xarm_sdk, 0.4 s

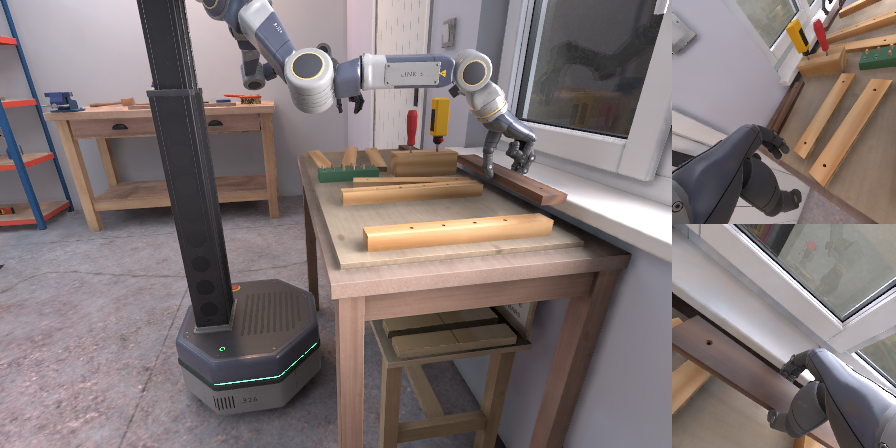R 643 -441 863, 0 0 -100, 100 0 0, 43, tips 15 18 124, 24 75 125, 6 75 125, -10 43 56, -22 41 51. L 443 326 938, 0 0 -100, -82 57 0, 52, tips 15 -13 124, 24 -80 125, 6 -80 125, -10 -40 66, -21 -39 60. Base. Camera 171 -1137 1065, 13 91 -39, 99 -15 -2
right.set_servo_cartesian([642.6, -441.3, 863.0, -179.9, -0.1, 89.9])
right.set_gripper_position(379)
right.move_thumb(15.5, 17.5, 124.2)
right.move_index(23.7, 75.2, 125.2)
right.move_middle(6.4, 75.3, 125.2)
right.move_ring(-10.0, 43.3, 55.6)
right.move_little(-21.7, 41.4, 51.4)
left.set_servo_cartesian([442.7, 325.9, 938.3, 179.9, 0.0, -125.0])
left.set_gripper_position(462)
left.move_thumb(14.5, -12.7, 124.3)
left.move_index(23.6, -80.0, 125.4)
left.move_middle(5.9, -79.7, 125.2)
left.move_ring(-9.9, -40.1, 66.0)
left.move_little(-21.1, -39.2, 59.9)
base.move(0.0, 0.0, 0.0)

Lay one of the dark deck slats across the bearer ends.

right.set_servo_cartesian([642.0, -442.9, 830.6, -179.9, -0.1, 89.8])
right.set_gripper_position(248)
right.move_thumb(16.0, 36.8, 120.2)
right.move_index(22.7, 65.5, 123.4)
right.move_middle(6.1, 65.7, 122.9)
right.move_ring(-10.2, 43.6, 55.3)
right.move_little(-21.3, 41.4, 51.4)
left.set_servo_cartesian([442.5, 326.1, 938.5, 179.9, 0.0, -125.0])
left.move_thumb(14.6, -12.5, 124.3)
left.move_index(23.5, -80.2, 125.4)
left.move_middle(5.8, -79.4, 125.0)
left.move_ring(-9.9, -40.2, 65.8)
left.move_little(-21.7, -39.1, 59.2)
